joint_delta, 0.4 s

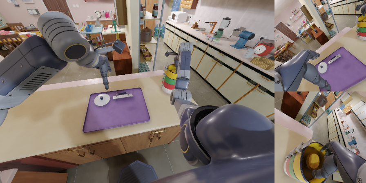R joints 40 65 -1 54 -5 -81 -8, 562 -626 249, -10 -14 -99, 81 -58 0, 49, tips 14 3 124, 15 90 125, 6 44 73, -10 41 62, -21 39 58. L joints 9 101 -62 93 67 -97 61, 466 -63 417, 3 -7 -100, -95 32 -5, 96, tips 15 12 123, 21 -106 124, 4 -106 125, -13 -107 122, -28 -104 102. Torso joints 816. Base. Camera 107 -38 681, 61 -30 -73, -44 -90 0

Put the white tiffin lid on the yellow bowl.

R494465499686504354478484t500512500i500488500m500500500r500499502l500500501 B500500500
